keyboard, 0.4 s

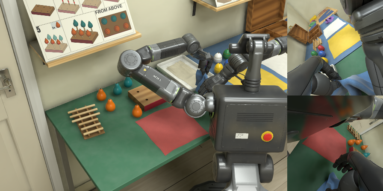R 323 995 1223, -5 99 14, -94 1 -34, 54, tips 15 12 124, 21 81 126, 4 81 125, -13 82 121, -27 84 109. L 305 930 1352, 0 100 0, -82 0 -57, 0, tips 15 -41 124, 23 -51 126, 7 -49 125, -12 -47 121, -28 -49 110. Base. Camera 1083, 0 62 78, 100 0 0

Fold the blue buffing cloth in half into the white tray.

R> a13 f2 e4
